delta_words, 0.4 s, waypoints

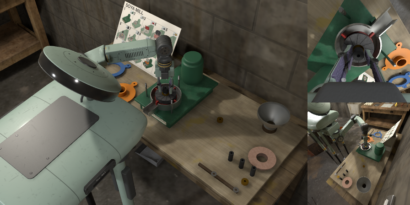R -1 1123 1167, 0 100 0, -100 0 2, 35. Base. Camera 1285, -4 72 69, 100 5 0

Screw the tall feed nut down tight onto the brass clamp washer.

R right 0 ccw 51 close 35 B500500500
